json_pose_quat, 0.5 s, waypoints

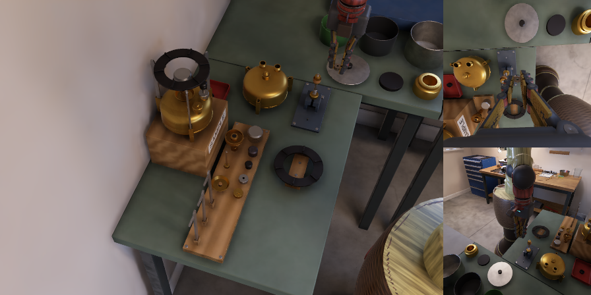R 546 -262 181, -1 0 -100, -91 -42 1, 16. Camera 83 616 1162, 41 -40 -82, -71 -70 -2
{"arm": {"position": [0.546, -0.262, 0.181], "rotation": [0.002, 0.843, -0.538, -0.002], "gripper": 0.016}}

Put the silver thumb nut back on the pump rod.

{"arm": {"position": [0.576, -0.227, 0.173], "rotation": [-0.001, 0.947, -0.320, -0.003], "gripper": 0.011}}
